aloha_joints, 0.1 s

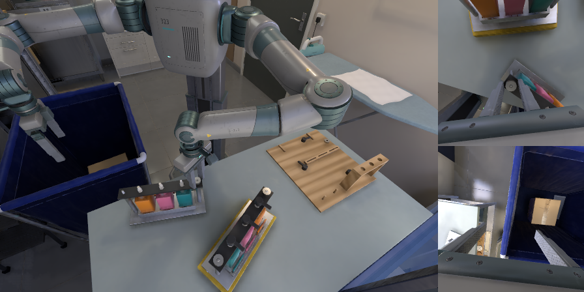R joints 85 57 -93 109 -95 84 -83, 565 -341 229, 0 0 -100, -70 -71 0, 128. L joints 84 42 -102 118 78 -78 149, 514 194 173, 0 1 -100, 95 -30 0, 37. Torso joints 857. Base. Camera 865 381 789, -64 -20 -74, -30 95 1
[1.468, 0.740, -1.781, 2.057, 1.365, -1.366, 2.608, 0.29, 1.481, 1.000, -1.620, 1.898, -1.660, 1.469, -1.457, 1.00, 0.857, 0.000, 0.000, 0.000]

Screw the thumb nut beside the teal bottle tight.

[1.465, 0.741, -1.776, 2.056, 1.367, -1.370, 2.648, 0.19, 1.483, 1.001, -1.619, 1.899, -1.659, 1.470, -1.456, 1.00, 0.856, 0.000, 0.000, 0.000]
